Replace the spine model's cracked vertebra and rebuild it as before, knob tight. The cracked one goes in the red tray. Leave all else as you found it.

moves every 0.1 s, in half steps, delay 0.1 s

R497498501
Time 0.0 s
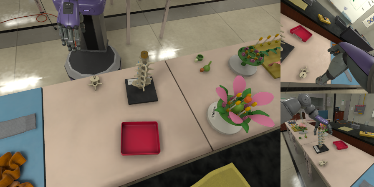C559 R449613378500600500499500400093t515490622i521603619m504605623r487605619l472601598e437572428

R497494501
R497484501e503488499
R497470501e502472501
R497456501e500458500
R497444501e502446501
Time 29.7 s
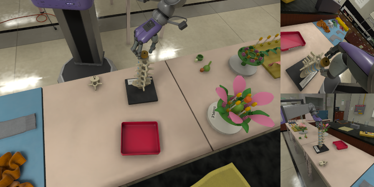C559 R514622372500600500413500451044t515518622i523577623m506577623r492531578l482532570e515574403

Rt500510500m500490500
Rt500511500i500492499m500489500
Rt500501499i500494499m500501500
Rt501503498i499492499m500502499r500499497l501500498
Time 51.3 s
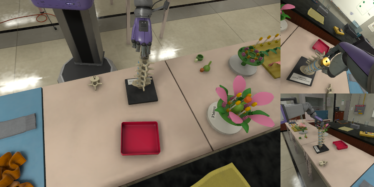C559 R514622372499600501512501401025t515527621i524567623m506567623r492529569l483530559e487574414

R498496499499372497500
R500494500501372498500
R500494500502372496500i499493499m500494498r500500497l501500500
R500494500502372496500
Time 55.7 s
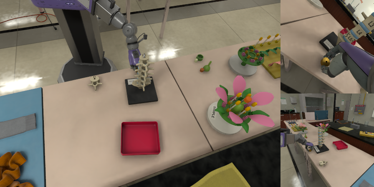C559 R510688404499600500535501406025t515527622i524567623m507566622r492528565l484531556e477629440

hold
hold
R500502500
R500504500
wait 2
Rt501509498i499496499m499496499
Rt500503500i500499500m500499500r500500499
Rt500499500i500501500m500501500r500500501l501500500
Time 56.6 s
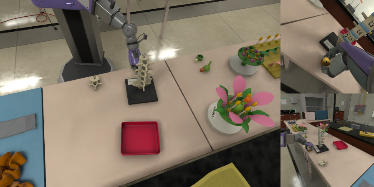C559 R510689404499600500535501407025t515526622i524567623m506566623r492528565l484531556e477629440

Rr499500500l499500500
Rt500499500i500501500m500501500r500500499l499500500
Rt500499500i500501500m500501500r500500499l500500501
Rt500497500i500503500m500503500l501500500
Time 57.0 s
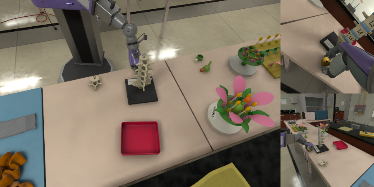C559 R510689404499600500535501407028t515525622i524568623m506568623r492528565l483531556e477629440

Rt500493500i500508500m500507500r500500503l500500502
Rt500491500i500510500m500510500l500500508
Rt500489500i500512500m500512500r499502507l500500506
Ri500509500m500510500r499501506l500501509
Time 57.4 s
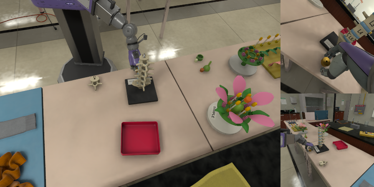C559 R510689404499600500536501407044t515518622i524577623m506576623r492528568l483531560e477629440

Rl500501505
R497496501r500501503
R498484499r500501503l500501502
R498468499498504499500r500501503l500501502
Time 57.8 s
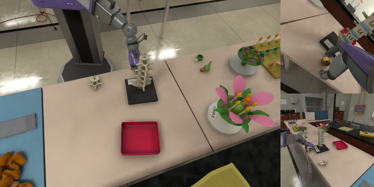C559 R510689404499600500536501407057t515512622i524584623m506584623r492530574l482531566e477629440

R499450497497514497500r500501503l500501502
R497440497496526494500l500501504
R495436496495536491500
R498438495493540490500
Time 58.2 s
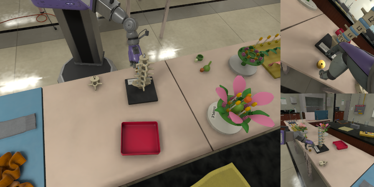C559 R510680404502600499525498403057t515512622i524584623m506584623r492531578l482532569e477623442

R499438493493542490500l500500501
R498440490493542490500
R498440490494542489500
R497442492494542489500
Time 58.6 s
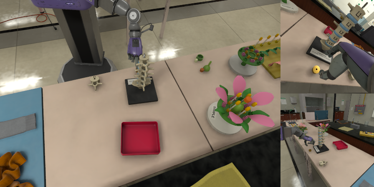C559 R510668402507600493498494400058t515512622i524584623m506584623r492531578l482533570e481615444

R498440490493542490500
R497440488493544490500
R498440486493542490500
R498442486493542490500
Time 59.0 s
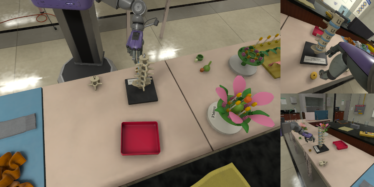C559 R510657400512598487469491405058t515512622i524584623m506584623r492531578l482532570e486608445

R498442486493542490500
R499442487494544489500
R498442484496544489500
R499442482495542491500
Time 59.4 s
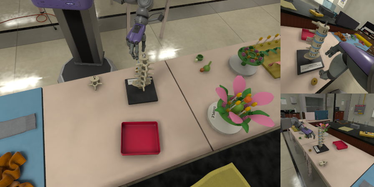C559 R510646397514597479444490418058t515512622i524584623m506584623r492531578l482532570e492600443

R500442480493542490500
R500444480493542490500
R502446477493544490500
R502448472493544490500
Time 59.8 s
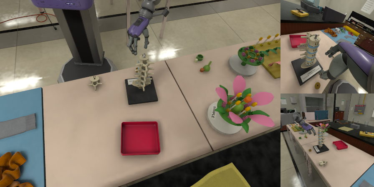C559 R510636393513595472423492437058t515512622i524584623m506584623r492531578l482532570e499591439

R504450467493542490500
R504456462494542489500
R507466455494542489500
R507480450493542490500
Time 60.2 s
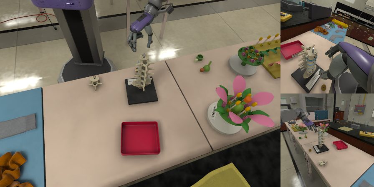C559 R511627386511593465408496461058t515512622i524584623m506584623r492531578l482532570e506584431

R509500445494532493500
R508514444496524494500
R507522455499512497500
R504520467
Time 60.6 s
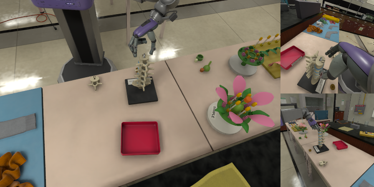C559 R513627376507591460402500481058t515512622i524584623m506584623r492531578l482532570e513583419

R501512483
hold
hold
hold
hold
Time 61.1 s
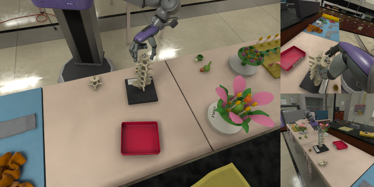C559 R514630373507592460402499482058t515512622i524584623m506584623r492531578l482532570e515585414

Rt500503500i500499500m500497500
Rt500506500i500495500m500493500
Rt500510500i500492500m500490500
Rt500510500i500491500m500489500
Ri500492500m500489500
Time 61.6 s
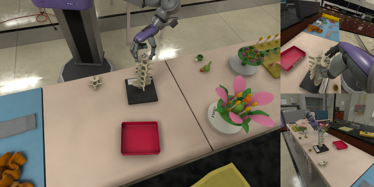C559 R514630373507592460402499482044t515518622i524578623m506576623r492531578l482532570e515585414

Rt500493500i500492500m500493500
Ri500492500m500501500
Rt500497500i500496500m500499500
Rt501507499i499495499m500496499r500500498l500500499
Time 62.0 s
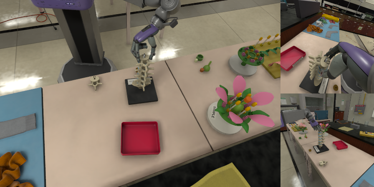C559 R513629373507592460402499482041t515514622i524570624m506570623r492531578l482532570e515585414

Rt501516497i499492498m499492498r500499496l501499496
Rt502518496i499490498m499490497
Rr500499496l502499496
R500490500t501511498r500499496l501500496
